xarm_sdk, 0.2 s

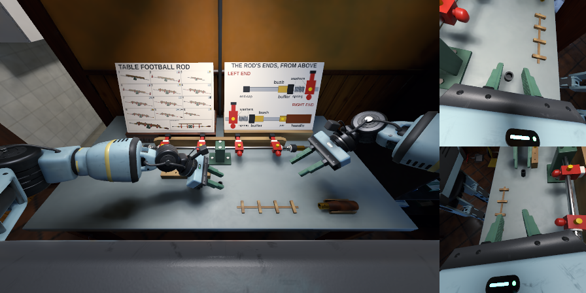R 395 -258 1038, -18 74 -65, 97 25 2, 40. L 395 -1 951, 0 -77 -64, -100 0 0, 40. Base. Head 0 46. Camera 111 0 1430, 69 0 -72, 0 -100 0
right.set_servo_cartesian([394.9, -258.3, 1037.8, 178.4, -49.8, 105.4])
right.set_gripper_position(306)
left.set_servo_cartesian([395.3, -1.1, 951.5, 179.9, -50.4, -90.2])
left.set_gripper_position(308)
base.move(0.0, 0.0, 0.0)
head.move(-0.1, 46.2)

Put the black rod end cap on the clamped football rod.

right.set_servo_cartesian([394.9, -258.3, 1037.6, 178.5, -49.8, 105.4])
left.set_servo_cartesian([397.3, -1.1, 942.5, 179.9, -50.3, -90.1])
base.move(0.1, 0.0, 0.0)
